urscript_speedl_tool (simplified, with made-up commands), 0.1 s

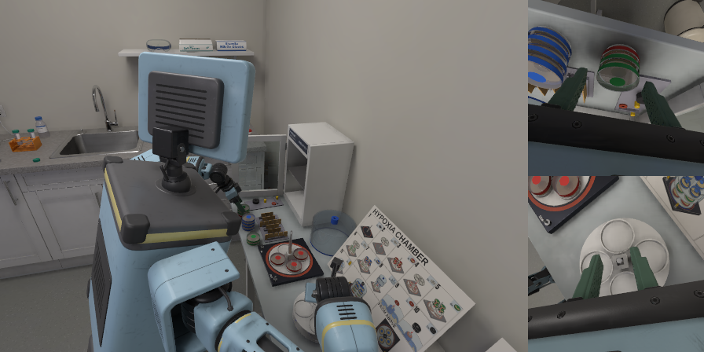R 189 735 578, 7 82 58, 99 2 -15, 37. L -93 789 1130, 45 89 10, -25 1 97, 74. Base. Camera 850, 1 49 87, 100 -2 0

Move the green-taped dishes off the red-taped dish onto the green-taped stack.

right: speedl(in_tool([0.000, 0.000, 0.000, 0.00, 0.00, 0.00]), a=5)
right: rq_move(168)
left: speedl(in_tool([-0.025, -0.002, -0.036, 0.02, 0.67, 0.19]), a=5)
left: rq_move(83)
set_base([0.000, 0.000, 0.00])
